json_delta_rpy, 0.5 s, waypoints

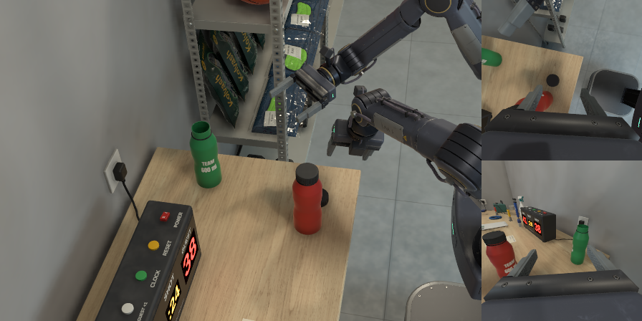R 621 -122 216, 66 74 -17, 75 -64 12, 100. L 448 6 194, 23 -30 -93, -97 -17 -19, 76. Camera 353 1129 1305, 22 -67 -71, -97 -23 -8

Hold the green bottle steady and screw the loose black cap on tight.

{"right": {"position": {"x": 140.2, "y": 29.8, "z": -78.2}, "rotation": {"roll": 7.6, "pitch": 3.2, "yaw": -3.9}}, "left": {"position": {"x": 69.0, "y": -27.8, "z": -109.4}, "rotation": {"roll": 17.8, "pitch": 13.6, "yaw": -15.0}}}
